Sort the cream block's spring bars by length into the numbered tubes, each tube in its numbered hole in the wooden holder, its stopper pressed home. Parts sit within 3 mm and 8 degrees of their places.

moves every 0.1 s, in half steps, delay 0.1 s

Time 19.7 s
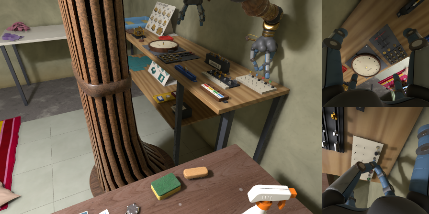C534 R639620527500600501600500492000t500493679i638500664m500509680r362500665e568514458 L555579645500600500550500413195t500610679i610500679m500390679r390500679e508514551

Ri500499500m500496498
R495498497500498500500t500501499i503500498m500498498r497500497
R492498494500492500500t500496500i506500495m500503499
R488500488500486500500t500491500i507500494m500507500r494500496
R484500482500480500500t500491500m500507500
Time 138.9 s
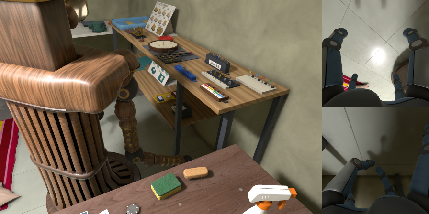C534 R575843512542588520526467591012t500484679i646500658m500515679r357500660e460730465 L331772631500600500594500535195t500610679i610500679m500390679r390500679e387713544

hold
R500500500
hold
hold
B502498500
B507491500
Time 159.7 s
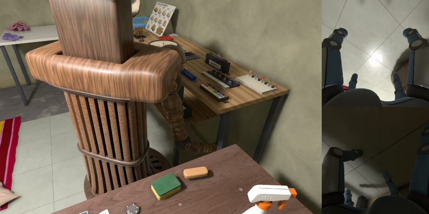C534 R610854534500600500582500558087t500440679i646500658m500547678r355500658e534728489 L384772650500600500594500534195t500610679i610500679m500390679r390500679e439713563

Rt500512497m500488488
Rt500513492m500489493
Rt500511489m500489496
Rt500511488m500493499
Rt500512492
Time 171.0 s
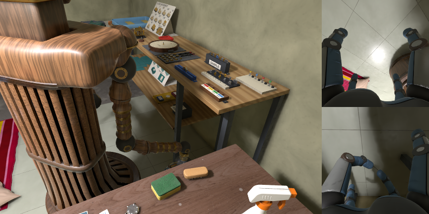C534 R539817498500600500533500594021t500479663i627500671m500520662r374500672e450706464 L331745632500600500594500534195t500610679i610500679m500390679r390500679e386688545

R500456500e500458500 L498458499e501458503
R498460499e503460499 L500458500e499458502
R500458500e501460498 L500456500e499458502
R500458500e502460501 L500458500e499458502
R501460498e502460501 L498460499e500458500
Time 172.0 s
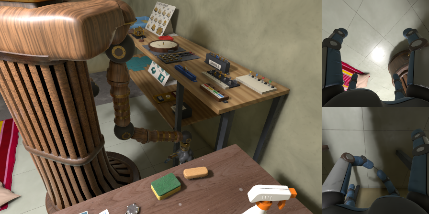C534 R540794498500600500533500594021t500479663i627500671m500520662r374500672e450683464 L331722632500600500594500534195t500610679i610500679m500390679r390500679e386666545

R500460500e502460501 L501460498e500460500
R501460498e502460501 L501460498e500458500
R498458499e500460500 L498458499e501458503
R498456499e500460500 L498458499e501458503
R500460500e502460501 L498460499e499460502
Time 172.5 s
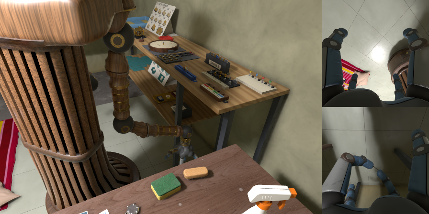C534 R539783498500600500533500594021t500479663i627500671m500520662r374500672e450672464 L331711632500600500594500534195t500610679i610500679m500390679r390500679e386655545

R500462500e504460500 L498460499e499460502
R500458500e503460499 L501458498e499460502
R500458500e502460501 L501460498e500460500
R499466497e504460502 L498466499e500460500
R498476499e506464501 L498474499e498464499
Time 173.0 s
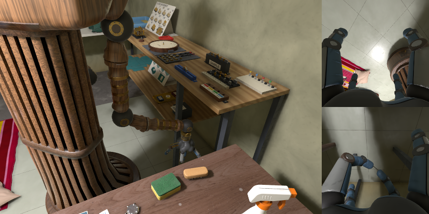C534 R540772498500600500533500594021t500479663i627500671m500520662r374500672e450661464 L331700632500600500594500534195t500610679i610500679m500390679r390500679e386644545

R500482500e506476501 L501484498e498476499
L499492497
hold
hold
hold
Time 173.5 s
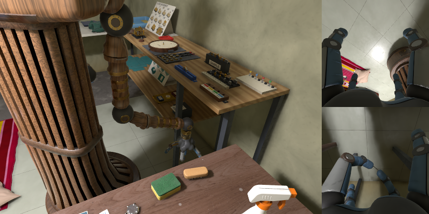C534 R540770498500600500533500594021t500479663i627500671m500520662r374500672e451656464 L331698632500600500594500534195t500610679i610500679m500390679r390500679e386639544

R487492499
R473486496
R457478493
R446472492
R438468491
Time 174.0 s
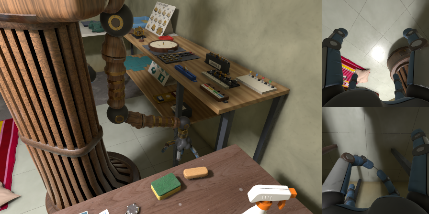C534 R533766497500600500533500594021t500479663i627500671m500520662r374500672e445655464 L331697632500600500594500534195t500610679i610500679m500390679r390500679e386639544

R432466490
R427464495
R429460500
R432456508e430478503
R437452517e431476514
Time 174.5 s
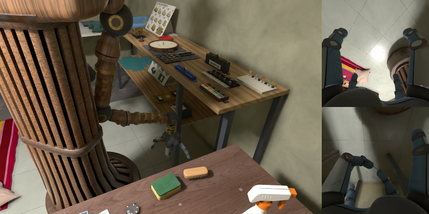C534 R514756496500600500533500594021t500479663i627500671m500520662r374500672e425651460 L330697632500600500594500534195t500610679i610500679m500390679r390500679e386639544

R443448528e441478519
R447444537e448478522
R455440545e458482520
R461440550e470486512
R464440554e478490505
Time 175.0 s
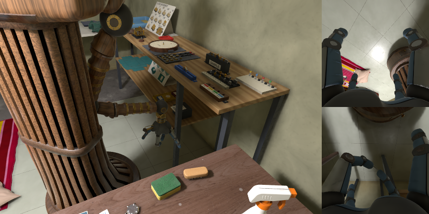C534 R500741506500600500533500594021t500479663i627500671m500520662r374500672e408645465 L330698632500600500594500534195t500610679i610500679m500390679r390500679e386639544

R466440555e477486516
R466440555e477486520
R464440554e482488514
R464442554e488492507
R465442552e489494508
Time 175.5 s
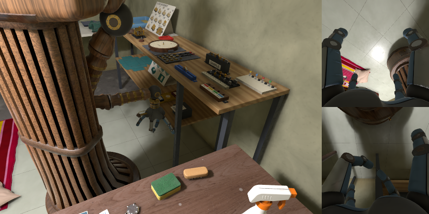C534 R490724521500600499533500594021t500479663i627500671m500520662r374500672e401641468 L330698632500600500594500534195t500610679i610500679m500390679r390500679e386638544

R465442552e493496510
R467442551e498498510
R473450545e500500509
R476458537e502500510
R481468526e502500510
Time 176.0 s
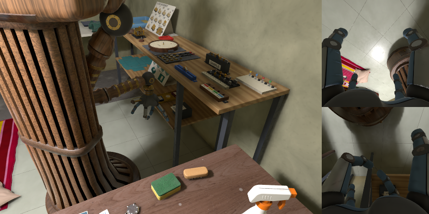C534 R480709535500600499533500594021t500479663i627500671m500520662r374500672e399639470 L330698632500600500594500534195t500610679i610500679m500390679r390500679e386639544

R490478517
R494490508
hold
Rt500502499i499500500m500495497
hold
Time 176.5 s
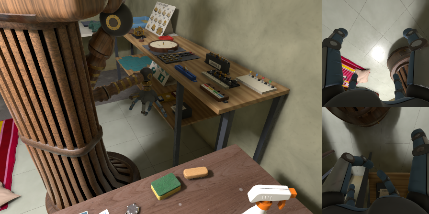C534 R478705538500600500533500594021t500479663i627500671m500520662r374500672e398639471 L330698632500600500594500534195t500610679i610500679m500390679r390500679e386639544

hold
hold
R504500497
R504502497
hold
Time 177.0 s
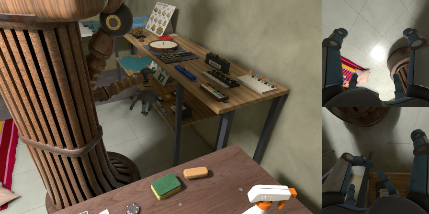C534 R478706538500600500533500594021t500479663i626500671m500519662r374500672e399639471 L330698632500600500594500534195t500610679i610500679m500390679r390500679e386639544

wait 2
R501498498 L501496498
R501492498e501494503 L501492498e501492503
R501486498e501488503 L501486498e501486503
R501480498e502480501 L501478498e499480502
R501474498e502476501 L501472498e499474502
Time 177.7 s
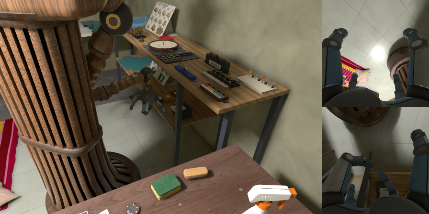C534 R478704538500600500533500594021t500479663i626500671m500519662r374500672e399638471 L330696632500600500594500534195t500610679i610500679m500390679r390500679e386637545

R501468498e502468501 L501466498e499466502
R499464497e502462501 L501462498e499460502
R499458497e502460501 L501456498e501458503
R500452500e504462502 L501450498e501458503
R500448500t500503498m500497498e504462502 L501446498e502458505
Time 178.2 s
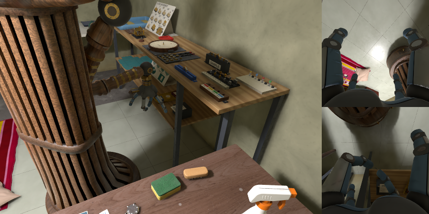C534 R478695538500600500533500594021t500479663i626500671m500519662r374500672e398629471 L330687632500600500594500534195t500610679i610500679m500390679r390500679e386628545

R501456498e504462502 L501454498e501458503
R501458498e504462502 L501458498e501458503
R501460498e504462502 L501458498e499458502
R501460498e502460501 L501458498e499458502
R502460496e502460501 L501458498e499458502
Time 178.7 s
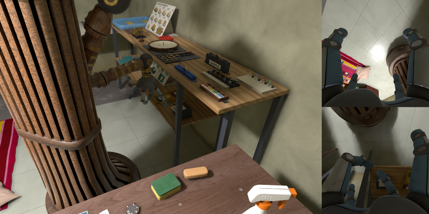C534 R478682538500600500533500594021t500479663i626500671m500520662r374500672e399618471 L330674632500600500594500534195t500610679i610500679m500390679r390500679e386617545

R502458496e502460501 L501456498e501458503
R501460498e502460501 L501458498e499458502
R501458498e502460501 L501458498e499458502
R501456498e502460501 L501454498e501458503
R499458497e502460501 L501456498e501458503
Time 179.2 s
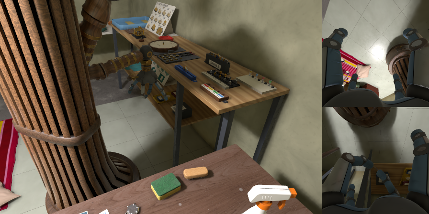C534 R478671538500600500533500594021t500479663i626500671m500520662r374500672e399606471 L330663632500600500594500534195t500610679i610500679m500390679r390500679e386605545

R499460497e502460501 L501458498e499458502
R501458498e503460504 L501456498e499458502
R501458498e503460504 L501456498e501458503
R501460498e504462502 L502458496e501458503
R501460498e504462502 L502460496e500460500
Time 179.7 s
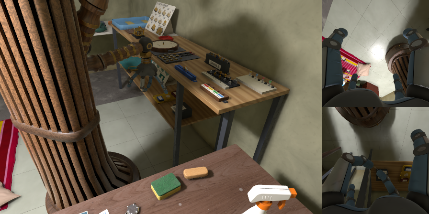C534 R478660538500600500533500594021t500479663i626500671m500520662r374500672e399595471 L330651632500600500594500534195t500610679i610500679m500390679r390500679e386594545

R501460498e504462502 L501460498e499460502
R501460498e502462501 L501460498e501458503
R501458498e504462502 L501456498e501458503
R502458496e504460502 L501456498e501458503
R502460496e502460501 L501458498e499458502
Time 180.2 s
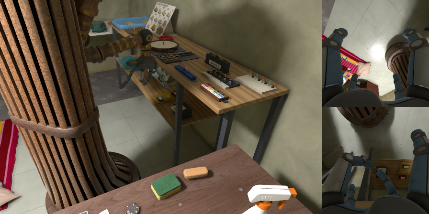C534 R478649538500600500533500594021t500479663i626500671m500520662r374500672e399584471 L330640632500600500594500534195t500610679i610500679m500390679r390500679e386583545

R501458498e501460503 L502456496e499458502
R501460498e503460504 L502458496e501458503
R501458498e504460502 L501458498e501458503
R501458498e504460502 L501456498e501458503
R501458498e502460501 L499454497e501458503
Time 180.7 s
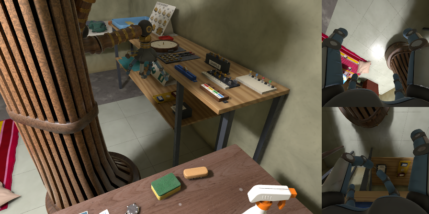C534 R478637538500600500533500594021t500479663i626500671m500520662r374500672e399572471 L330629632500600500594500534195t500610679i610500679m500390679r390500679e386571545

R499458497e502460501 L502456496e501458503
R500458496e502460501 L502458496e499458502
R502460496e504460502 L501460498e499458502
R501460498e504460502 L501458498e499458502
R501456498e504460502 L501454498e501458503
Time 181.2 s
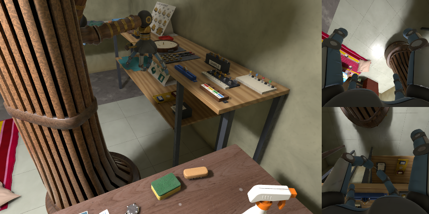C534 R478626538500600500533500594021t500479663i626500671m500520662r374500672e399561471 L330618632500600500594500534195t500610679i610500679m500390679r390500679e386560545

R501458498e504460502 L502456496e501458503
R502460496e504460502 L502458496e501458503
R502460496e504460502 L501458498e501458503
R501460498e504460502 L501458498e500458504
R501462498e503460504 L502460496e499458502
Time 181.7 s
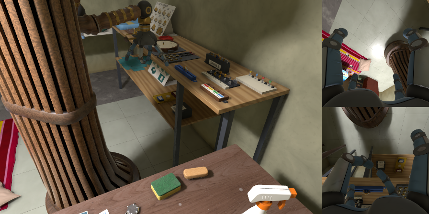C534 R478615538500600500533500594021t500479663i626500671m500520662r374500672e399550471 L330606632500600500594500534195t500610679i610500679m500390679r390500679e386549545

R501466498e501460503 L502466496e498460499
R502474496e502466501 L499472497e499466502
R502482496e504478502 L499480497e499476502
R501486498e504490502 L502486496e501486503
hold
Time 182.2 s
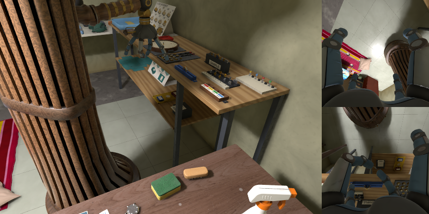C534 R478607538500600500533500594021t500479663i626500671m500520662r374500672e399540471 L330598632500600500594500534195t500610679i610500679m500390679r390500679e386539544

Rt500504497
hold
hold
B501500498
B506499492
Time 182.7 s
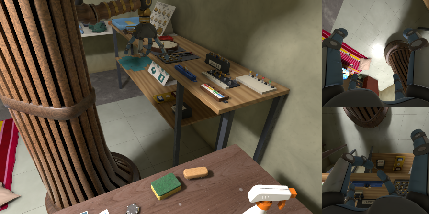C534 R478606538500600500533500594021t500479663i626500671m500520663r374500672e399539471 L330598632500600500594500534195t500610679i610500679m500390679r390500679e386539544

B514497481
B522495470
B529493460
B535491451
B540489444
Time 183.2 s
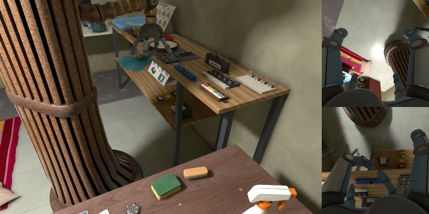C534 R489606538500600500541500591021t500479662i626500671m500520663r374500672e405540478 L350598644501600500597499526195t500610679i610500679m500390679r390500679e398538552

L502496496 B544488438
B546488434
B547488432
B547487432
B547487434
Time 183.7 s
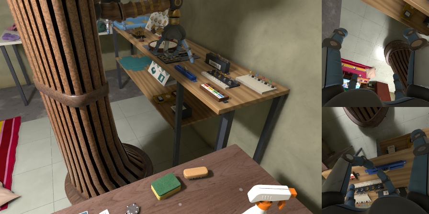C534 R520606533500600500562500579021t500479662i626500671m500520663r374500672e423539495 L410598669500600500600500503195t500610679i610500679m500390679r390500679e434539568

B544488437
B540489442
B535491449
B530493458
B523495468
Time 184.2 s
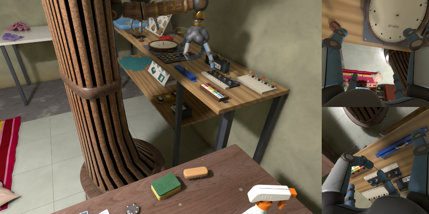C534 R548606521500600500578501563021t500479662i626500671m500520663r374500672e444539506 L472598679500600500598500480195t500610679i610500679m500390679r390500679e472539575

B515497479
B507499490
hold
hold
hold
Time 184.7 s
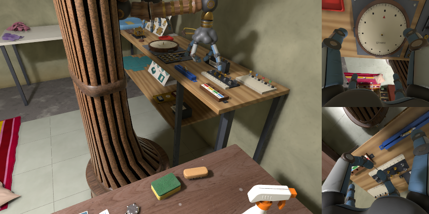C534 R555606516500600500582500557021t500479662i626500671m500520663r374500672e450539509 L490598679500600500596500473195t500610679i610500679m500390679r390500679e483539575

hold
Rt500502498
hold
hold
hold
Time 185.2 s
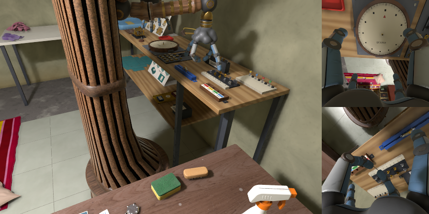C534 R555606516500600500582500557021t500479662i626500671m500520663r374500672e451539509 L490598679500600500596500473195t500610679i610500679m500390679r390500679e483539576

hold
R512500493500496500500
R531502486500492500500
R550506479500488500500
R566506473500484500500
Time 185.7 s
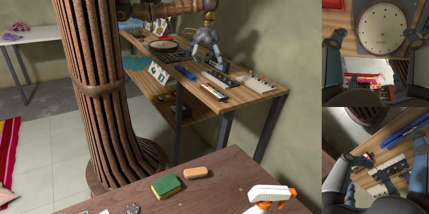C534 R558606515500600499580500559021t500479662i626500671m500520663r374500672e454542507 L490598679500600500596500473195t500610679i610500679m500390679r390500679e483539575

R576506469502480501500e582538461
R580506467503480499500
R580508467503480499500
R580506467501478498500
R581506467501478498500
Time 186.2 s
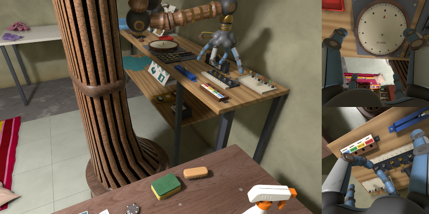C534 R578608508499600500569501573021t500479662i626500671m500520663r374500672e476551495 L490598679500600500596500473195t500610679i610500679m500390679r390500679e483539575

R581508467503480499500t500502500m500495497
R579510468503480499500
R576512469503482499500
R573514470503484499500
R570516473504484497500e587486417
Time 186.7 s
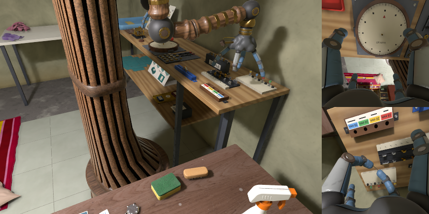C534 R601611499499600499553501585021t500479664i626500671m500519662r374500672e502555471 L490597679500600500596500473195t500610679i610500679m500390679r390500679e483539575

R566520476504486497500e580482427
R564524477501488498500t500503497m500497497
R560526480501488498500
R558526481504490497500
R557526482504490497500
